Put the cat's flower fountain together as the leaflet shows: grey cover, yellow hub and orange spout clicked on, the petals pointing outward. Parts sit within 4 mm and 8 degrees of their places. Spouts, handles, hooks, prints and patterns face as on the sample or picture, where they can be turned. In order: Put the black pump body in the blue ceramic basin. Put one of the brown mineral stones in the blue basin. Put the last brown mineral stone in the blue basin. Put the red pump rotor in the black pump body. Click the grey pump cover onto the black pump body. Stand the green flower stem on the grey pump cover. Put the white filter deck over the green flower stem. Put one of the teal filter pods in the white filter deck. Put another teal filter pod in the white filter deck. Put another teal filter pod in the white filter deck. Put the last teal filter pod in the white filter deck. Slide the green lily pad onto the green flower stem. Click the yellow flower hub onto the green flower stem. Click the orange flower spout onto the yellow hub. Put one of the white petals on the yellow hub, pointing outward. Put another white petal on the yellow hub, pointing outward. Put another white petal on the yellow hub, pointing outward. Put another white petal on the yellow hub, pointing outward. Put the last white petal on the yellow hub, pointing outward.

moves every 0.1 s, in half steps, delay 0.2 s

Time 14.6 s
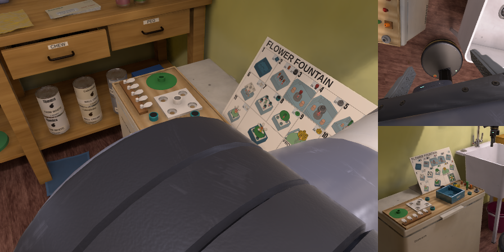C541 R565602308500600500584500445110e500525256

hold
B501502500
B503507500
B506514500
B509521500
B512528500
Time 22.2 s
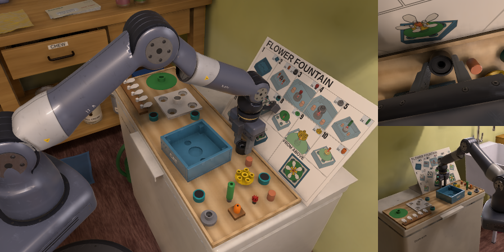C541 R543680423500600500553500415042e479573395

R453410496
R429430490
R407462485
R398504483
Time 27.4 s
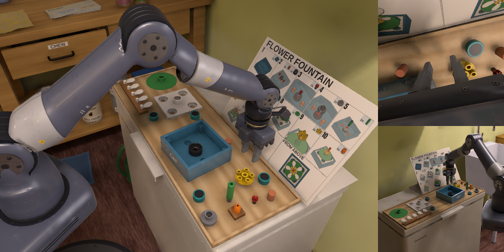C541 R545673408500600500553500415036e479566386

R445498574500500500500
R460498554
R480498526
R492498508
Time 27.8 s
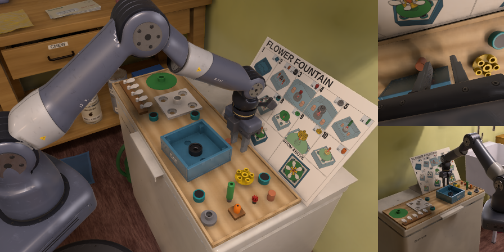C541 R537673420500600500553500415036e474564392

hold
hold
R488498516
R477498531
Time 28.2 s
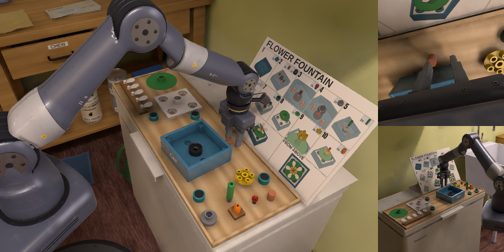C541 R535673423500600500553500415036e473563394

R481498524
hold
hold
hold
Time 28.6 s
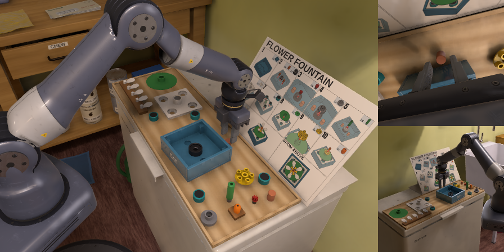C541 R531673428500600500553500415036e472563396

hold
R500516500
R498534501
R498532499
R499520498500500500478
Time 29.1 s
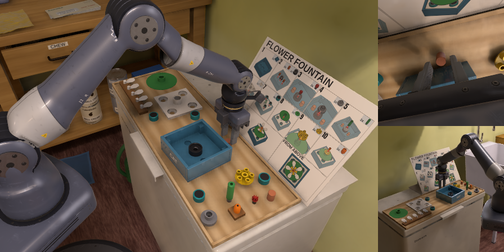C541 R532675428500600500553500415036e472564397

R499508498
hold
hold
hold
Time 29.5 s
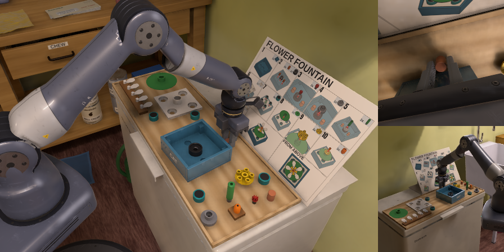C541 R532679428500600500553500415021e474567398

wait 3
R498470499502516499500
R498440499502536499500
R490412501500550500500
R477398506498560501500
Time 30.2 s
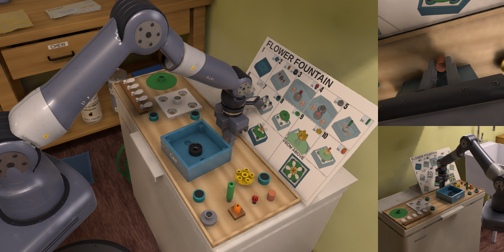C541 R532677428500600500549500413019e473565397

R445420510500562500500
R416458512500564500500
R405508509500564500500
R406548504500564500500
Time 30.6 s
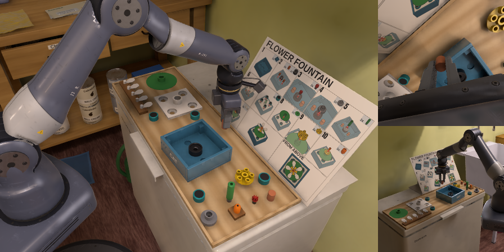C541 R525658429500600500508500400019e463553394

R420564494501564502500
R437560488501564502500
R455546485500558500500
R472530489500546500500
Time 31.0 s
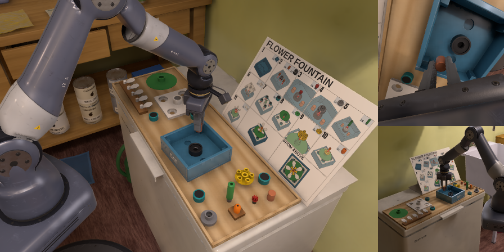C541 R506666430500600500460500408019e456547396

R486516493500526500500
R495504497500508500500
hold
hold
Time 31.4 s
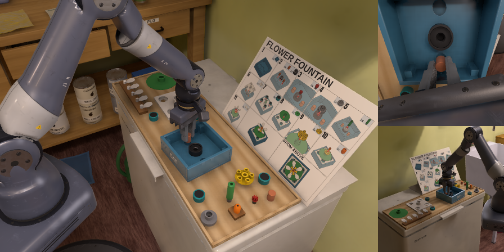C541 R499673428500600500432500427019e456548398

R500502500
R498506501
R498508499
R499508498
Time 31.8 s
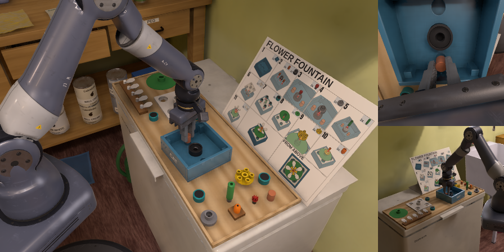C541 R499674428500600500432500427019e456548398

R499508498
R500508500
R500506500
R499504498
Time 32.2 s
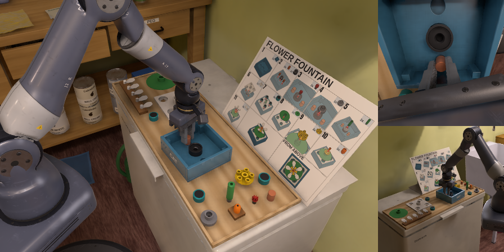C541 R499676428500600500432500427019e457549398

hold
hold
hold
R500498500500500500510
R500498500500500500508
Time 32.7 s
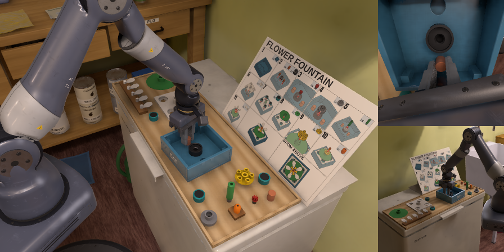C541 R499677428500600500432500427019e458550399

hold
R498498499
R498488499
R501474496
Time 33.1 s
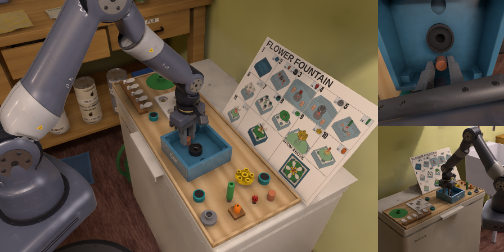C541 R499677428500600500432500427027e458550399

R517456485
R533444469
R555452450
R571468434
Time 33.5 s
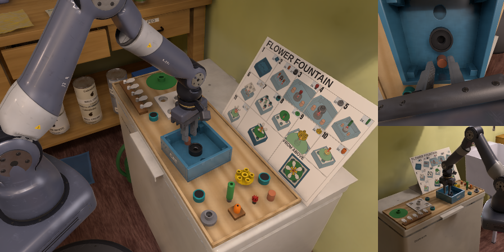C541 R501670426500600500432500427027e456547396

R580486427
R582496427500500500509
R582504427
R580506427
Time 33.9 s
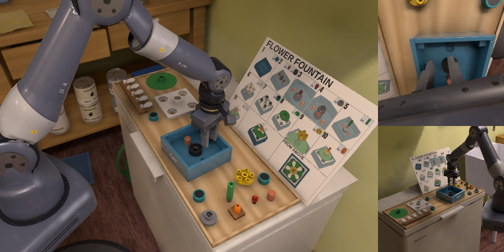C541 R517664412500600500432500427027e460546388

R580510427
R578514428
R578516428
R577518430
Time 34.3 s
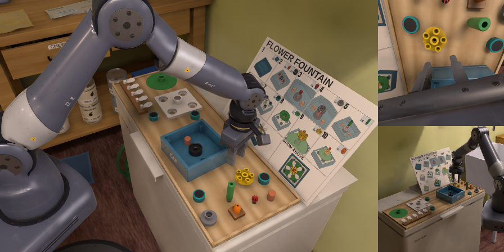C541 R535666396499600500432500427036e470553380

R570520436
R560520447
R544516462
R524514475
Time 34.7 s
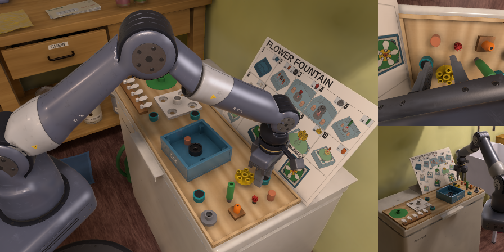C541 R551670381499600500432500427036e480564372

R510506489
hold
hold
hold
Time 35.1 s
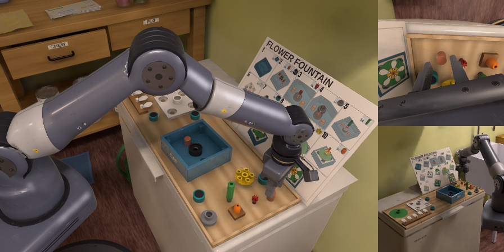C541 R557673376500600500432500427036e485570369

hold
hold
R498500501
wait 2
R498498501
hold
R498500501
R498516499
R498532499
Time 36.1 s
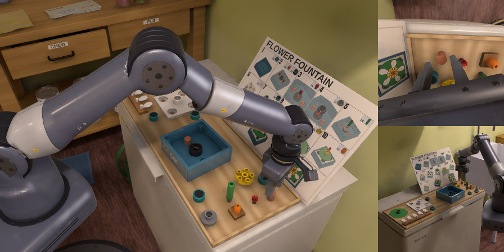C541 R557673377500600500432500427036e485570370

R498532499
R499520498500500500478
hold
hold
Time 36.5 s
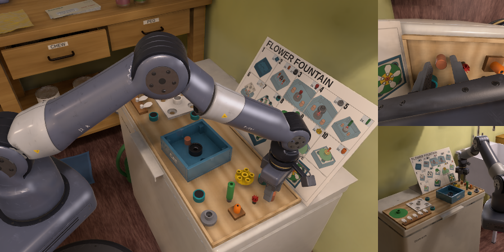C541 R556678376500600500432500427036e486573370

R498498501
hold
hold
hold
